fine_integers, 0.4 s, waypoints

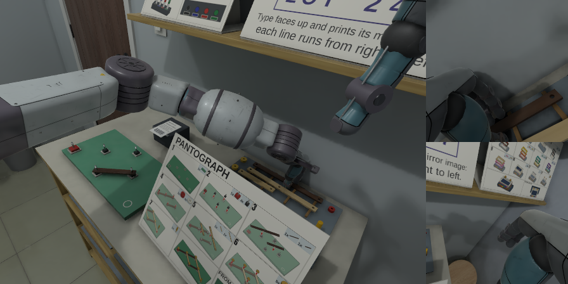R 589 -99 522, 0 -1 -100, 87 -50 0, 119, tips 21 -14 152, 30 130 154, 6 130 155. L 924 182 30, 2 0 -100, -97 -26 -2, 22, tips 21 -36 153, 34 -80 154, 9 -78 154. Base. Camera 334 -136 609, 48 66 -58, 83 -56 6
58885,-9899,52224,27162,15679,-83,11900,2130,-1358,15191,2992,12958,15360,577,13027,15451,92434,18172,2959,-24785,19084,-189,2212,2144,-3644,15300,3353,-8020,15433,917,-7771,15402,0,0,0

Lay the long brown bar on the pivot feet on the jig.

59000,-9893,52184,27237,15665,-75,11900,2124,-1353,15192,2996,12954,15362,572,13023,15453,92367,18120,2780,-24835,19202,-57,1715,2144,-3705,15318,3354,-7326,15437,916,-7714,15464,7,-12,0
